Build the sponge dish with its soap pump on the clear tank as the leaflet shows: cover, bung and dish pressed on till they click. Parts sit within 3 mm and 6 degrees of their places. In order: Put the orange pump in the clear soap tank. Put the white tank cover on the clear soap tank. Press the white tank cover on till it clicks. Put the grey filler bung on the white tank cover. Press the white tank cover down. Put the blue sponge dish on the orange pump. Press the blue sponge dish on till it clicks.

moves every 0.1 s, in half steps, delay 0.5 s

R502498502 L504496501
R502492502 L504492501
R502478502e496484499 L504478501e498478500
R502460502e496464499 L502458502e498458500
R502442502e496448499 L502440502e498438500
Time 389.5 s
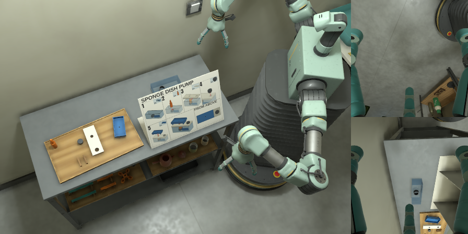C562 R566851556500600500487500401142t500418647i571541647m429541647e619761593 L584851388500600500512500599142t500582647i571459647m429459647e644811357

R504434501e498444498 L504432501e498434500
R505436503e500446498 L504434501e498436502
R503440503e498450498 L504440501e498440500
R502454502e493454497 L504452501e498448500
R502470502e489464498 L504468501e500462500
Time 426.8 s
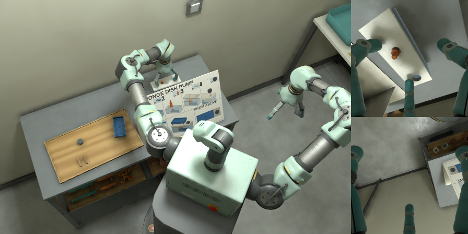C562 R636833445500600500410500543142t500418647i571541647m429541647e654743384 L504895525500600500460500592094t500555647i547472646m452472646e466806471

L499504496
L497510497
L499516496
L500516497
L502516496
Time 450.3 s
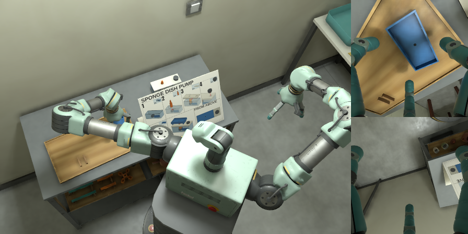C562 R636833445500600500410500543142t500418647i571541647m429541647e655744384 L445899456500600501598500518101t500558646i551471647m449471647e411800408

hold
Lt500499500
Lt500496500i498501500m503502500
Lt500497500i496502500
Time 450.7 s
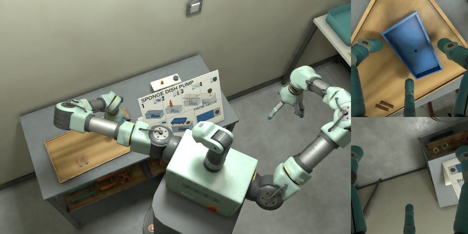C562 R636833445500600500410500543142t500418647i571541647m429541647e655744384 L445906456500600500598500518090t500554646i545474647m454474647e412801413

Lt500493500i490506499m510506499
Lt500498500i497501500m502501500
Lt500493499i493504499m507504499
Lt500487498i489508498m511507498
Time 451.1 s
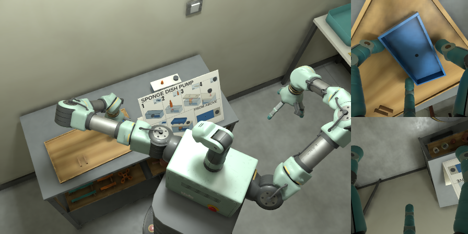C562 R636833445500600500410500543142t500418647i571541647m429541647e655744384 L445909456500600500598500518087t500552646i544475647m455474647e413802414

Lt500486498i487509497m513509497
Lt500486498i490509497
Lt500482497i491511498m508511498
Li495512498m505511498
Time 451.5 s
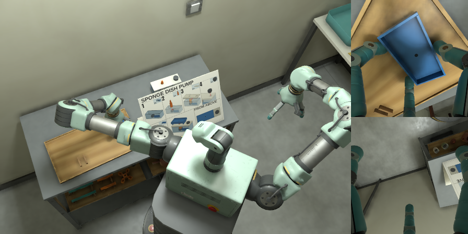C562 R636833445500600500410500543142t500418647i571541647m429541647e655744384 L445909456500600500598500518077t500548647i538477646m461477647e413802414

Lt500483497m504512498
Li497512498
hold
Li498513498m503512498
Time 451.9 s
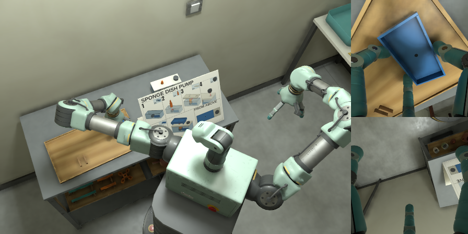C562 R636833445500600500410500543142t500418647i571541647m429541647e655744384 L445909456500600500598500518066t500547646i530478645m469478645e413802414

hold
Li498513498m501513498
L500494497
L501484499i499513498m500513498
L503470503500502500500
L506444516500510500500
L512422532500518500500e496496490
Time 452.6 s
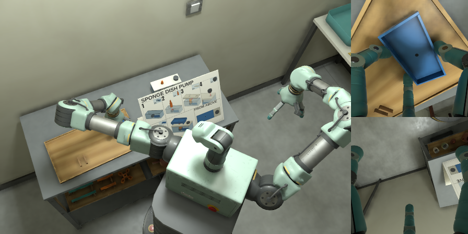C562 R636833445500600500410500543142t500418647i571541647m429541647e655744384 L445909456500600500598500518065t500548646i530480645m470479645e413802414

L523412557500528500500
L536416575500536500500
L546432585500542500500
L553446587500544500500
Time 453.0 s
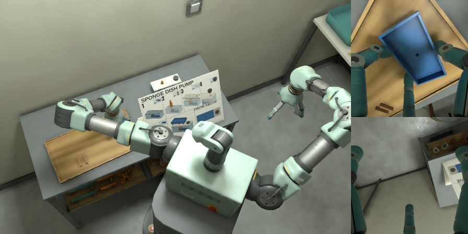C562 R636833445500600500410500543142t500418647i571541647m429541647e655744384 L445906456500600500598500517065t500549646i530480645m469480645e413801413

L556458584500546500500
L560466583500546500500
L563472578500546500500
L568478576500544500500
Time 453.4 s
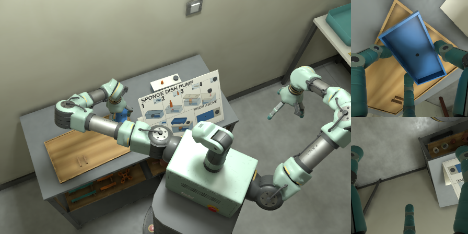C562 R636833445500600500410500543142t500418647i571541647m429541647e655744384 L450890469500600500600500496065t500549646i530480645m469480645e414801416

L571482571500544500500
L574488571503546500500
L575490567503546500500e562510579
L578494567503546500500e567504579
